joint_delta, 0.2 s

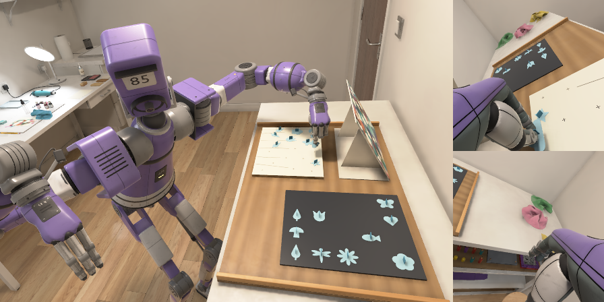R joints -32 77 114 132 101 -98 31, 316 -367 1117, 0 0 -100, 100 0 0, 96, tips 15 -12 123, 21 106 124, 4 106 125, -13 107 122. L joints 106 99 -74 95 128 -68 -60, 407 452 963, 4 -7 -100, -64 76 -8, 0, tips 15 -40 124, 17 -52 126, 7 -44 66, -10 -42 59. Torso joints 365. Camera 850 -427 1587, -61 57 -55, 74 66 -13

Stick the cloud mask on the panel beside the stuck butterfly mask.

L500495500467516462450500t501494498i500506498m500500500r500501500
